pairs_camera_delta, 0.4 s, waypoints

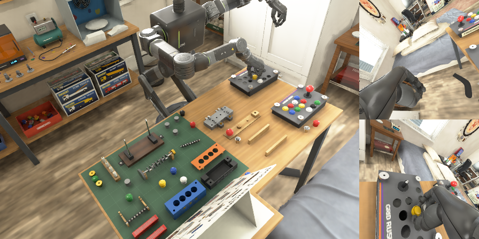R 409 -237 1419, 10 70 70, 99 0 -14, 12, tips 15 28 124, 15 66 125, 7 44 65, -10 41 58, -22 41 52. L 570 -558 1535, 10 71 70, -84 -32 44, 0, tips 12 -44 121, 24 -47 125, 7 -54 126, -10 -42 61, -22 -40 55. Base. Camera 1735, -10 -70 -70

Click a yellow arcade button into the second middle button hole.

R: position x=+0 y=+0 z=+0 thumb thumb_x=+0 thumb_y=-1 thumb_z=+0 index index_x=+0 index_y=+1 index_z=+0 middle middle_x=+0 middle_y=+0 middle_z=+0 ring ring_x=+0 ring_y=-1 ring_z=+0 little little_x=+0 little_y=+0 little_z=+0 | L: position x=+0 y=+0 z=+0 grip=+1 thumb thumb_x=+0 thumb_y=+1 thumb_z=+0 index index_x=+0 index_y=+0 index_z=+0 middle middle_x=+0 middle_y=+3 middle_z=-2 little little_x=+1 little_y=+0 little_z=-1 | base forward=+0 left=+0 turn_left=+0.0
